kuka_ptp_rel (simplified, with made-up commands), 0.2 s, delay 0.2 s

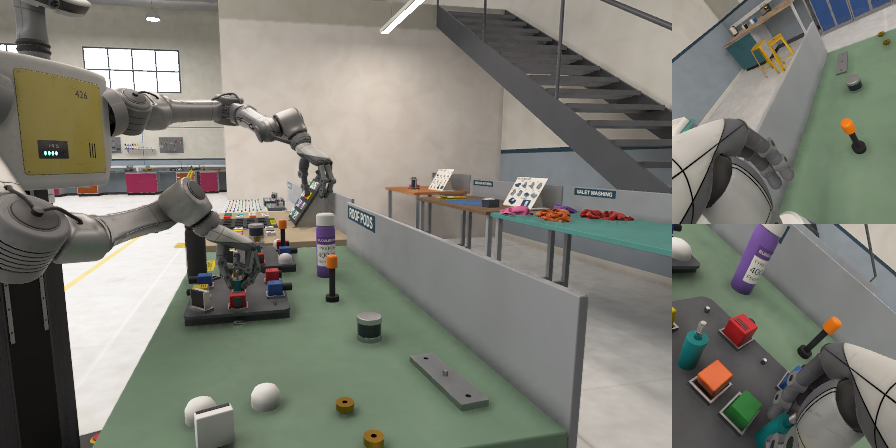R joints 46 23 -79 114 15 -74 62, 493 94 67, 2 0 -100, 79 61 1, 11, tips 16 33 134, 26 60 136, 6 61 135, -11 47 60. L joints 50 92 -61 124 67 -42 36, 586 392 258, 0 0 -100, -94 35 0, 45, tips 14 -20 134, 26 -81 136, 7 -82 136, -11 -43 71. Torso joints 764. Base. Camera 982 -786 349, -27 95 -15, 96 27 -1

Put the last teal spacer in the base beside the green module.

R: GRIP(10.4)
R: SET_thumb({thumb_x 3.0, thumb_y -8.7, thumb_z 2.1})
R: SET_index({index_x 0.7, index_y 4.6, index_z 1.9})
R: SET_middle({middle_x 0.1, middle_y 4.3, middle_z 1.8})
